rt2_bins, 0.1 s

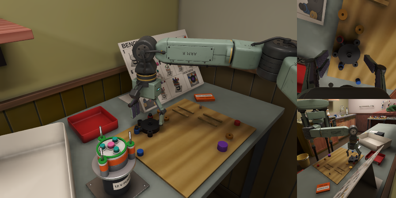R 774 141 833, 0 0 -100, -79 -61 0, 97. Base. Camera 200 349 1237, 83 -31 -47, -36 -93 -2

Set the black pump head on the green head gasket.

0 128 128 125 128 128 128 50 128 128 128
